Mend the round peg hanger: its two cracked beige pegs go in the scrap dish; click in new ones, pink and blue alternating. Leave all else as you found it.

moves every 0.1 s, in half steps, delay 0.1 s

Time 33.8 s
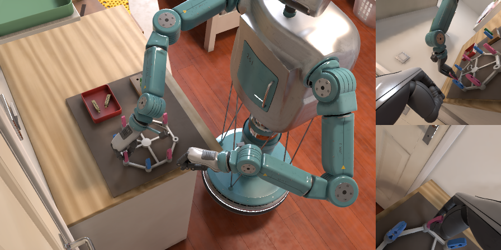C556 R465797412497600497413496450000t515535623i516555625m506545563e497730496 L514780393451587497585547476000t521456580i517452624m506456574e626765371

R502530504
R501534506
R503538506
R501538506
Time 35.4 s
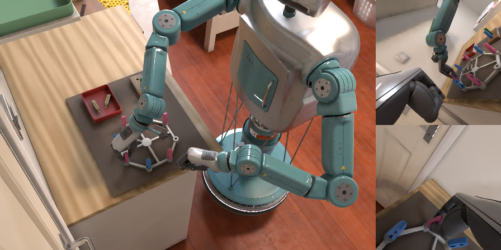C556 R465798413498600498413497450003t515533624i517557626m506545563e497731496 L514780393451587497585547476000t521456580i517452624m506456574e626765371

R500466502t500498499i500502499
R501458508t500494500i499508499m500500502
R504460520t500489501i498514499m500497504
R510470549t500492501i499511500m500500505
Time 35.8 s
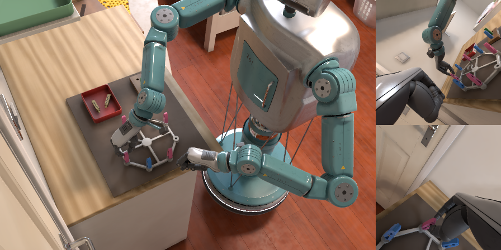C556 R466790415498600498413497450012t515528624i516564625m506544564e494726500 L514780393451587497585547476000t521456580i517452624m506456574e626765371

R516478578500502500500t500496500i499506500m500498506e463470577
R520484596m500500506
R522484600i500499500m500500506
R522488602m500500502
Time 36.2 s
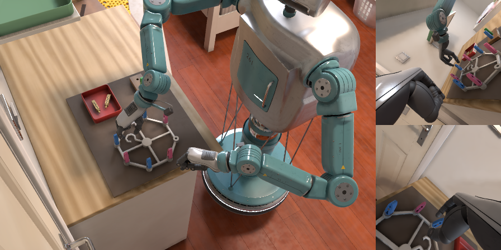C556 R469786430498600498413497451018t515524624i515571625m506543571e488722513 L514780393451587497585547476000t521456580i517452624m506456574e626765371

R522490602502502500500t500500501m500500502
R522492602m500501502e492484592
R522494602m500501502e498484594
R521496604e504488597
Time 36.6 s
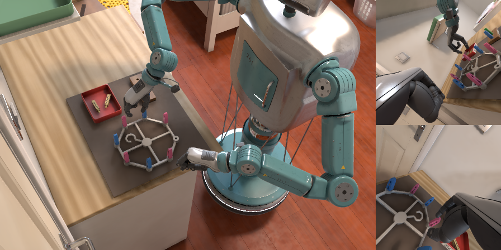C556 R474784454497600498413496452018t515524625i515570625m506544574e485718538 L514780393451587497585547476000t521456580i517452624m506456574e626765371

R520498602
R520498598502502500500
R520502594
R518508578
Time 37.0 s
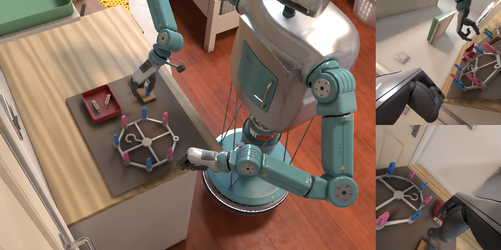C556 R478783475496600498412496452018t515524625i515570625m506544574e488718558 L514780393451587497585547476000t521456580i517452624m506456574e626765371

R513510559500500500500
R507510537
R502510522
hold
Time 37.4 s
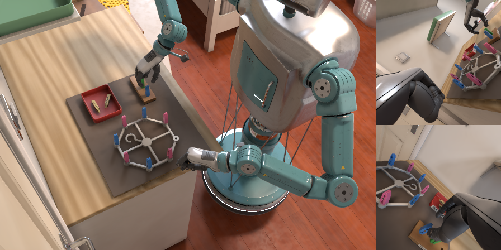C556 R480785484496600498412496452018t515524625i515570625m506544574e492720568 L514780393451587497585547476000t521456580i517452624m506456574e626765371

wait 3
R500500500
hold
hold
R500522500t500506500i500496500e498506496
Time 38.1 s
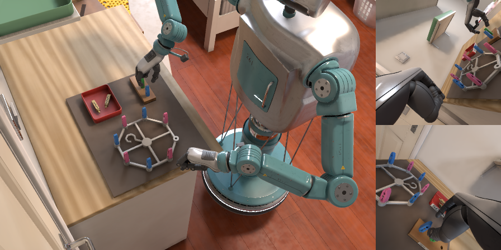C556 R480786485496600498412496452018t515524625i515570625m506544574e492720568 L514780393451587497585547476000t521456580i517452624m506456574e626766371

R500542498500498502500e497516490
R500548498t500506500i500496500e497520492
R500540498t500505500i500496500e497518492
R500530500t500505500i500496500e498514496
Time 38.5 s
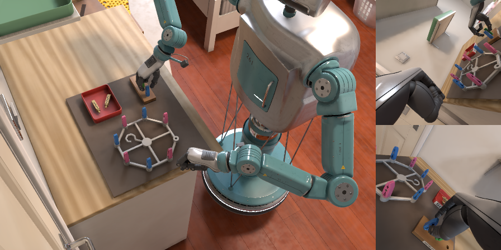C556 R480794484495600498413495452009t515530625i515565625m506544574e491723566 L514780393451587497585547476000t521456580i517452624m506456574e626765371

R500518500t500505500i500496500e499506494
R500508500t500505500i500496500e500504498
Rt500505500i500496500
Rt500505500i500496500
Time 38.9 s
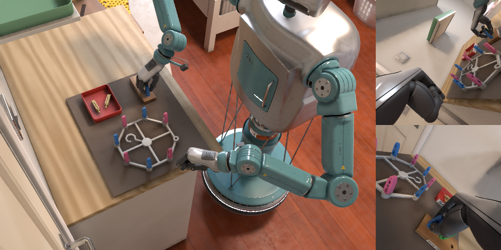C556 R480797484495600498413495452002t515536625i515561625m506544574e491725566 L514780393451587497585547476000t521456580i517452624m506456574e626765371

Rt500501499i500499500
Rt501512495i502489496m500500498
Rt502524489i504477490m500500497
R500498500t504531485i506470485
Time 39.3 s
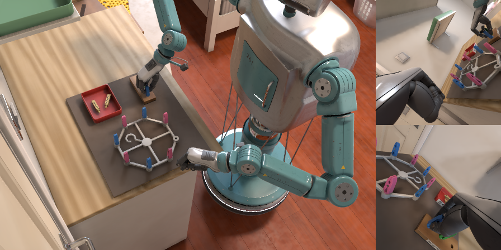C556 R480797484495600498413495452000t515538624i516559625m506544573e491725566 L514780393451587497585547476000t521456580i517452624m506456574e626765371

R500488500m500500497
R500472498m500500497
R507454489m500500497
R516440473m500500497
